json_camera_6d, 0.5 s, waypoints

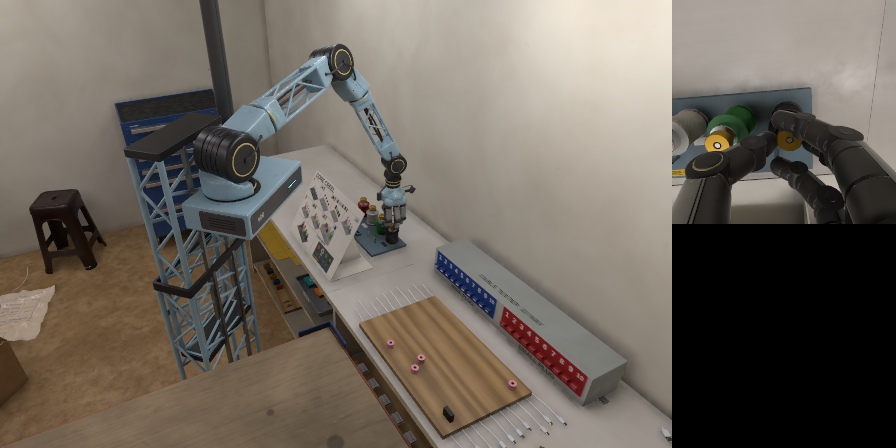R 229 -5 1970, 2 85 53, 31 50 -81, 27, tips 0 -19 175, 30 -5 171, 0 32 179, -30 -5 171. Base. Camera 1156, -2 -85 -53
{"arm": {"position": [0.229, -0.005, 1.970], "rotation": [0.949, -0.185, 0.256, 0.315, 0.499, -0.807], "gripper": 0.027, "thumb": [0.000, -0.019, 0.175], "index": [0.030, -0.005, 0.171], "middle": [0.000, 0.032, 0.179], "ring": [-0.030, -0.005, 0.171]}, "base": [0.000, 0.000, 0.000]}

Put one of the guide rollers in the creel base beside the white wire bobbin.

{"arm": {"position": [0.228, -0.028, 1.955], "rotation": [0.951, -0.181, 0.250, 0.308, 0.500, -0.809], "gripper": 0.050, "thumb": [0.000, -0.033, 0.175], "index": [0.030, 0.029, 0.178], "middle": [0.000, 0.040, 0.178], "ring": [-0.030, 0.029, 0.178]}, "base": [0.000, 0.000, 0.000]}
